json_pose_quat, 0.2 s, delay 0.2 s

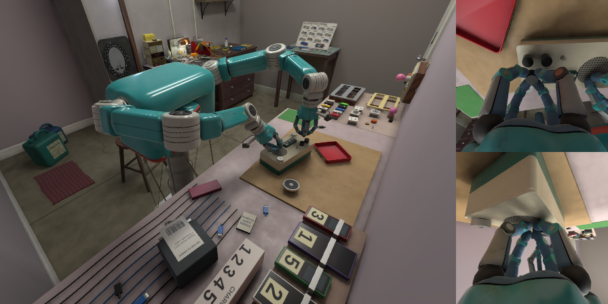R 494 123 86, 48 46 -75, -11 88 47, 7, tips 0 -11 124, 11 0 124, 0 9 123, -9 0 123. L 560 237 113, 1 0 -100, 43 -90 1, 13, tips 0 15 122, 15 0 122, 0 -11 120, -11 0 120. Base. Camera 734 -572 598, -46 65 -60, 83 56 -2
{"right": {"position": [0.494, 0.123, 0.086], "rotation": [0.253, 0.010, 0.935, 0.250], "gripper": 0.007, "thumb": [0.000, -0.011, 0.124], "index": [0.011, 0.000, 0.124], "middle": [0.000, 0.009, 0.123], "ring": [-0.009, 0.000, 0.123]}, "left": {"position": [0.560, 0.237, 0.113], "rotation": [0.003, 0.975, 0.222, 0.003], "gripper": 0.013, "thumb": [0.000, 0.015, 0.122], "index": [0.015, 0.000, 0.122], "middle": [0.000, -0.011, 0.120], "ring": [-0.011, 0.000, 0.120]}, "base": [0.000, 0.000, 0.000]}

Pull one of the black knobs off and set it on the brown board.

{"right": {"position": [0.494, 0.122, 0.082], "rotation": [0.250, 0.011, 0.936, 0.246], "gripper": 0.014, "thumb": [0.000, -0.019, 0.129], "index": [0.019, 0.000, 0.128]}, "left": {"position": [0.561, 0.317, 0.071], "rotation": [0.003, 0.980, 0.197, 0.002], "gripper": 0.000, "thumb": [0.001, -0.007, 0.107], "index": [-0.017, 0.003, 0.097], "middle": [0.003, 0.009, 0.107], "ring": [0.010, 0.004, 0.106]}, "base": [0.000, 0.000, -0.001]}
